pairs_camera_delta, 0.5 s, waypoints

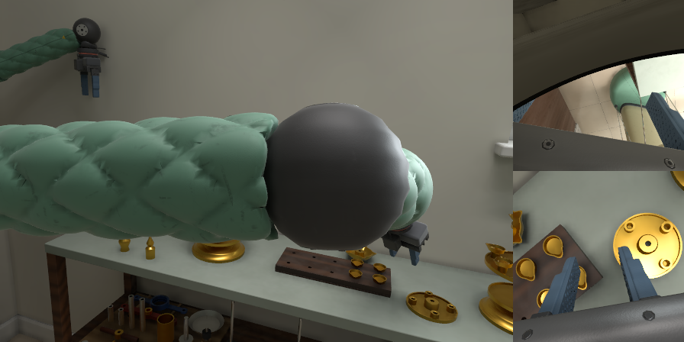R 356 203 850, 36 73 58, 68 22 -70, 43. L -600 -282 1272, -6 97 24, 66 22 -72, 110. Base. Camera 500, 6 -97 -24

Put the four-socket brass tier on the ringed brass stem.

R: position x=+67 y=+67 z=-19 rotation rx=-2.0 ry=+13.9 rz=+4.2 | L: position x=+1 y=+0 z=+0 rotation rx=+0.0 ry=+0.0 rz=+0.0
